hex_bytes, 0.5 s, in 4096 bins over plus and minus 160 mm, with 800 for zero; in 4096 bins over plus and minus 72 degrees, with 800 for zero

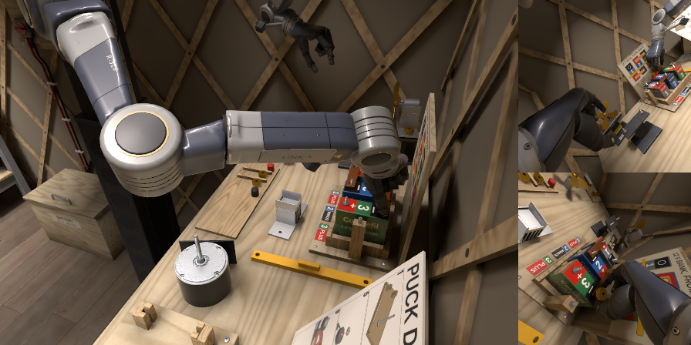R 221 441 515, 30 95 -8, 25 0 97, 16, tips 15 25 125, 15 69 126, 6 43 74, -10 40 66, -22 39 60. L 167 313 980, 36 85 -37, -59 52 61, 31, tips 15 -15 125, 15 -78 125, 6 -43 74, -10 -41 66, -22 -39 59. Base. Camera 574, -3 57 82, 100 5 0

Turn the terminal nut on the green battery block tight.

80680780382A803882FFF8048717EC81277E7E78008008008008008008038077ED800800800800800800AF0800800800800800800800800800800800800800800800800800800
